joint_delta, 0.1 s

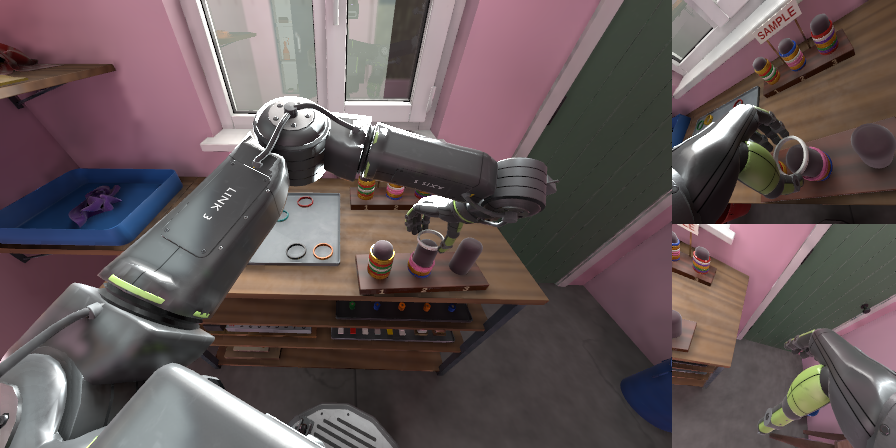R joints 117 69 -73 96 87 -98 26, 450 -385 354, 0 0 -100, 100 0 0, 96, tips 15 -12 123, 21 106 124, 4 106 125, -13 107 122, -28 104 102. L joints 107 -1 -102 83 -102 99 -60, 503 -32 146, -1 0 -100, -76 -65 1, 52, tips 16 -11 124, 21 -79 125, 4 -78 125, -12 -72 122, -28 -73 109. Torso joints 316. Base. Head 23 43. Camera 98 29 510, 67 29 -68, 39 -92 0

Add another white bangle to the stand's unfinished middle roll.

L490501492502492492506485t500488499i500507499m500505499r500499500l500500500 B500500500
